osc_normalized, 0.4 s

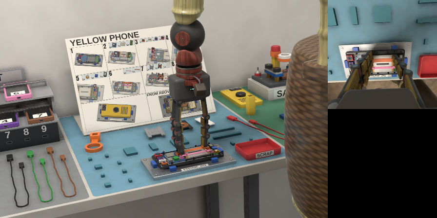R 463 163 850, 4 -1 -100, -20 -98 0, 53. Base. Camera -623 825 1386, 83 -45 -33, -50 -87 -7

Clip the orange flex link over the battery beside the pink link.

[0.000, 0.000, 0.000, 0.000, 0.000, 0.000, -0.04, 0.000, 0.000, 0.000]
